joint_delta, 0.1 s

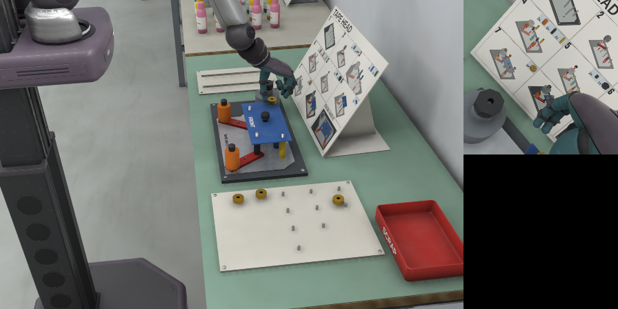R joints -33 69 -20 95 -24 -22 41, 576 174 94, 0 -1 -100, 96 27 0, 47, tips 12 11 125, 24 73 125, 6 74 126, -10 40 66, -21 39 60. Torso joints 907. Base. Camera 330 -1174 845, 7 82 -57, 99 -11 -3

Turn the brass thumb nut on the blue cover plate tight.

R539506524454465530505492t505508499i500500500m500500500r500500499l500500500 B500500500
